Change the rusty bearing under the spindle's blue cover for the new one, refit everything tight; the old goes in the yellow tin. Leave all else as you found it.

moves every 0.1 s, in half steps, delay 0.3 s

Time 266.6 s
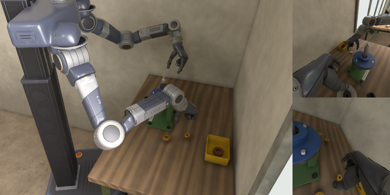C535 R548680462495600507587500550044t515506625i516587626m507544574r490540566l478539559e470637393 L539647532465587466431500573038t515490625i515417625m506457574r490460566l479460559e470629584

R505512490
hold
R498500501
hold
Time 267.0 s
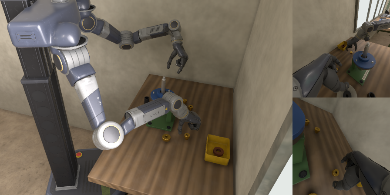C535 R553689457500600500593500538044t515506625i516587626m507544574r490540566l478539559e468640396 L539647532465587466431500573038t515490625i515417625m506457574r490460566l479460559e470629584

Rt499504500i499496500
Rt499511500i499489500
R498500501i500489500
Rt500510500i500489500
R497500499t500507500
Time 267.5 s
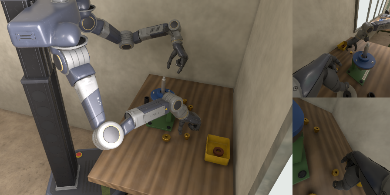C535 R553689457500600500593500538042t515508625i515585626m507544574r490540566l478539559e468640396 L539647532465587466431500573038t515490625i515417625m506457574r490460566l479460559e470629584

R497500499t501502499i501494499
R498504501t501512498i502485497m500500497r500500498l501501498
R498510501t500502499i500497499m499500500r500500501l501500500
R498516501t501510498i501492498m500500499r500500499l501500499
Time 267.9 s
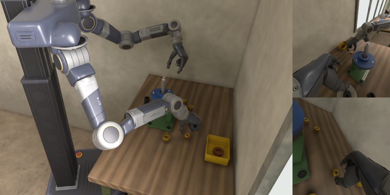C535 R553689456500600500593500538024t515520625i515573626m507544574r490540566l478539559e468640396 L539647532465587466431500573038t515490625i515417625m506457574r490460566l479460559e470629584

R500518500t500496501i499509502m500500502r500500501l500500501
R498520501l500500501
R497520499
R497516499
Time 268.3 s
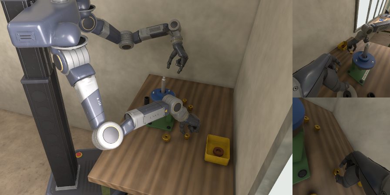C535 R553692457500600500593500538012t516527623i516564624m506544573r490540565l479539559e468641397 L539647532465587466431500573038t515490625i515417625m506457574r490460566l479460559e470629584

hold
hold
R498498501
hold
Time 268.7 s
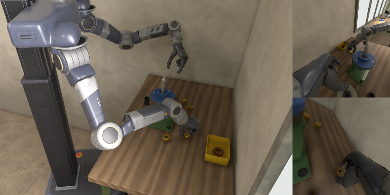C535 R553696456500600500593500538021t515522624i515572626m507544574r490540566l479539559e467643398 L539647532465587466431500573038t515490625i515417625m506457574r490460566l479460559e470629584

hold
Rt500501500i500498500
Rt500506500i500494500
Ri500493500
Ri500493500
Rt500504500i500493500
Rt500504500i500493500
Rt500501500i500497499
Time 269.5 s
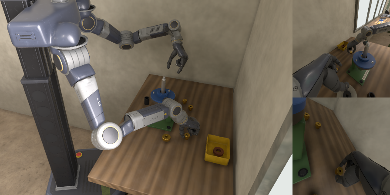C535 R553696457500600500593500538015t515526624i515568626m507544574r490540566l479539559e467643398 L539647532465587466431500573038t515490625i515417625m506457574r490460566l479460559e470629584

Rt500506498i501493497m500500499r500500499l500500499
Rt501512497i502488496m500500497r500500497l500500497
Rt501516495i502486495l501500497
Rt501515496m500500497r500500497
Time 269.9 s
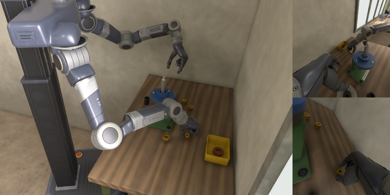C535 R553696457500600500593500538011t515527625i515563626m507544574r490540566l479539559e467643398 L539647532465587466431500573038t515490625i515417625m506457574r490460566l479460559e470629584

Rt501515496i502486496m500500497r500500497l501501497
Rm500500497
Rm500500497r500500497
Rm500500497r500501497l500500498
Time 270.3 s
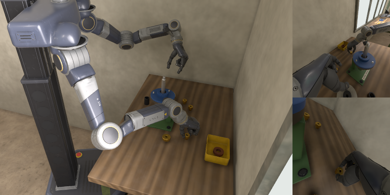C535 R553696457500600500593500538010t515528624i515562625m507544571r490540563l479539557e467643398 L539647532465587466431500573038t515490625i515417625m506457574r490460566l479460559e470629584

hold
R498490501m500500497r500501497l500501498
R498474501
R490458503500490500500m500500497r500501498
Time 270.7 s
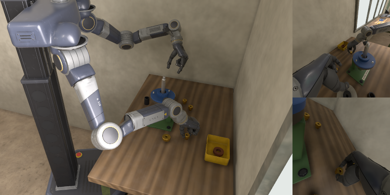C535 R553696457500600500593500538010t515528624i515562626m507544568r490540560l479540554e467643398 L539647532465587466431500573038t515490625i515417625m506457574r490460566l479460559e470629584

R480448510501478502500
R475442512501470502500m500501498r499501499l500501499e516466472
R471438515500466500500e516462472
R470438518500466500500e516466476
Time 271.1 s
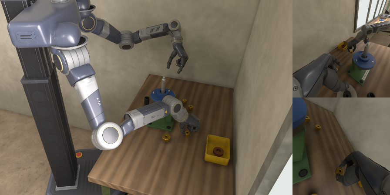C535 R552691457500600500591500541010t515528624i515562626m507544565r490541557l479541552e467641396 L539647532464587466431500573038t515490625i515417625m506457574r490460566l479460559e470629584

R469438520500466500500e517468482
R464436526500466500500e519468488
R458438534500466500500e523470493
R454440546500466500500e527472500
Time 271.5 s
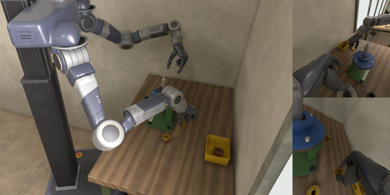C535 R547678460500600500579500562010t515528624i515562626m507545563r490542556l478542551e470634390 L539647532465587466431500573038t515490625i515417625m506457574r490460566l479460559e470629584

R448442554500468500500e532474507
R447448559500472500500e533478513
R449456558501476502500e535482516
R458466547501482502500e531484518
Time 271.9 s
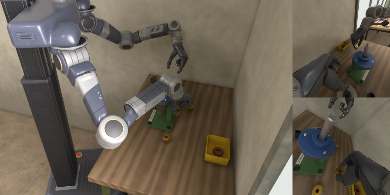C535 R538665468501600499560500580010t515528624i515562626m507545563r490542556l478542551e474628388 L539647532464587466431500573038t515490625i515417625m506457574r490460566l479460559e470629584

R470476532500488500500
R483486520500492500500
hold
R498498501
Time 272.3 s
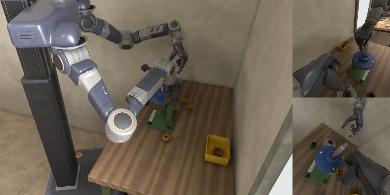C535 R528655480500600499544501590010t515528624i515562626m507545563r490542556l478542551e481623391 L539647532464587466431500573038t515490625i515417625m506457574r490460566l479460559e470629584

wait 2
R497500499
R497502497502502499500
R497504497
R497504499
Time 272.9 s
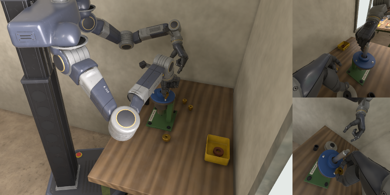C535 R526653483500600499541501591010t515528624i515562626m507545563r490542556l478542551e483622392 L539647532465587466431500573038t515490625i515417625m506457574r490460566l479460559e470629584

hold
R500502500
R498504501
R498504501
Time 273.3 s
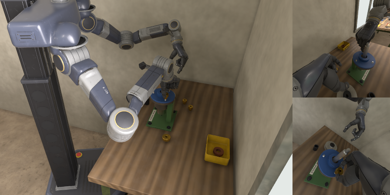C535 R526654482500600500541500591010t515528624i515562626m507545563r490542556l478542551e482623392 L539647532465587466431500573038t515490625i515417625m506457574r490460566l479460559e470629584

R497504499
R497504499
hold
hold
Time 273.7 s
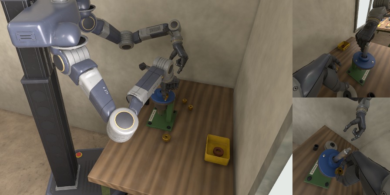C535 R526655483500600500541500591010t515528624i515562626m507545563r490542556l478542551e482624392 L539647532465587466431500573038t515490625i515417625m506457574r490460566l479460559e470629584

R500500500500504500500
R500498500500516500500
R497498499500548500500
R499500498500578500500
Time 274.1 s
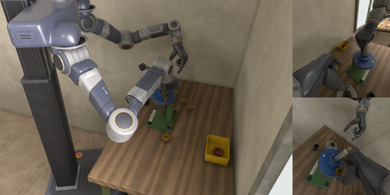C535 R526656483500600500541500591010t515528624i515562626m507545563r490542556l478542551e481624392 L539647532465587466431500573038t515490625i515417625m506457574r490460566l479460559e470629584

R499500498500594500500
R499500498500604500500e529524558
R499500498500608500500
R499498498500612500500e548516598
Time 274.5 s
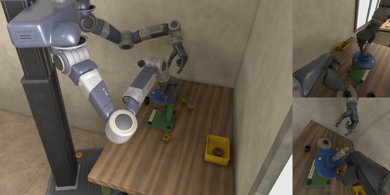C535 R526656482500600500570500572010t515528624i515562626m507545563r490542556l478542551e481627393 L539647532464587466431500573038t515490625i515417625m506457574r490460566l479460559e470629584

R499498498499600498500
R497498499497574499500
R497498499498558501500e549452541
R497496499500552500500e576384516
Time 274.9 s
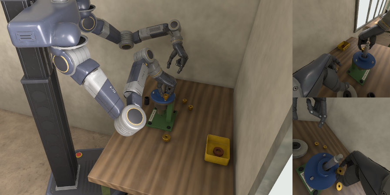C535 R526656482500600501600500498010t515528624i515562626m507545563r490542556l478542551e488632409 L539647532465587466431500573038t515490625i515417625m506457574r490460566l479460559e470629584

R499496496500546500500e567378512
R499496496500526500500
R497496499501508502500e508480504
hold
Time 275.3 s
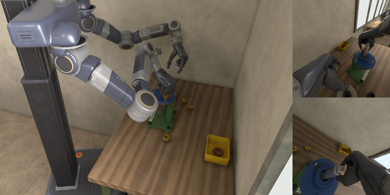C535 R526656482501600500587499451010t514529624i515562626m507545563r490542556l478542551e499621420 L539647532465587466431500573038t515490625i515417625m506457574r490460566l479460559e470629584

R497496499500500500500
R497496499t503515496r500501500
hold
R497494499e503490497
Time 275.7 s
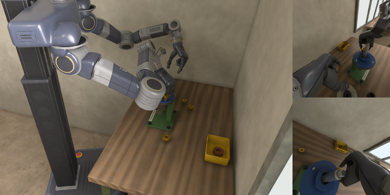C535 R526656482500600500581500441010t514528624i515562626m507545563r490542556l478542551e503613421 L539647532465587466431500573038t515490625i515417625m506457574r490460566l479460559e470629584

R497492499e506484498
R497490499e506480500
R497488499e506478500
R497498499e499502498
